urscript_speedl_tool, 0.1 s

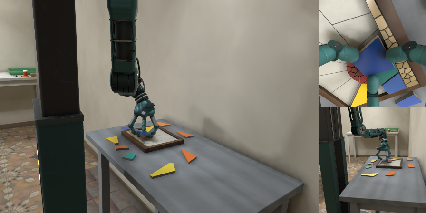R -58 392 1008, 0 100 0, -88 0 47, 41, tips 0 -29 137, 24 14 136, -25 15 137. Base. Camera 1230, 1 25 97, 100 -4 0

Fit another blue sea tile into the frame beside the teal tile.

speedl(in_tool([0.005, -0.002, 0.011, 0.05, 0.02, 0.03]), a=5)
rq_move(210)
set_thumb([0.000, 0.000, 0.000])
set_index([0.000, 0.000, 0.000])
set_middle([0.000, 0.000, 0.000])
set_base([0.000, 0.000, 0.00])
